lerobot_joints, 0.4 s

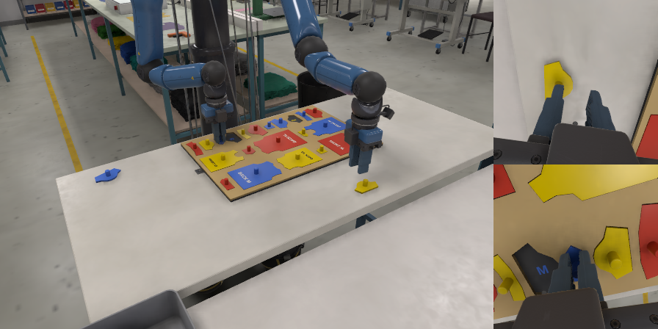R joints -33 -19 124 0 -105 27, 278 -90 27, 0 0 -100, 10 -99 0, 11. L joints 0 36 61 0 -96 -86, 641 211 62, 0 0 -100, -100 -6 0, 30. Torso joints 746. Base. Camera 1391 -328 630, -81 24 -53, 31 95 -4
{"right_j1.pos": -32.5, "right_j2.pos": -18.9, "right_j3.pos": 123.8, "right_j4.pos": 0.0, "right_j5.pos": -104.9, "right_j6.pos": 26.6, "right_grip.pos": 11, "left_j1.pos": -0.4, "left_j2.pos": 35.7, "left_j3.pos": 60.7, "left_j4.pos": 0.1, "left_j5.pos": -96.4, "left_j6.pos": -86.1, "left_grip.pos": 31, "t1.pos": 745.7, "forward.pos": 0.0, "left.pos": 0.0, "turn_left.pos": 0.0}

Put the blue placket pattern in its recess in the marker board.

{"right_j1.pos": -32.5, "right_j2.pos": -18.9, "right_j3.pos": 123.7, "right_j4.pos": 0.0, "right_j5.pos": -104.8, "right_j6.pos": 26.5, "right_grip.pos": 32, "left_j1.pos": -0.4, "left_j2.pos": 35.7, "left_j3.pos": 60.7, "left_j4.pos": 0.1, "left_j5.pos": -96.4, "left_j6.pos": -86.1, "left_grip.pos": 31, "t1.pos": 745.7, "forward.pos": 0.0, "left.pos": 0.2, "turn_left.pos": 0.0}
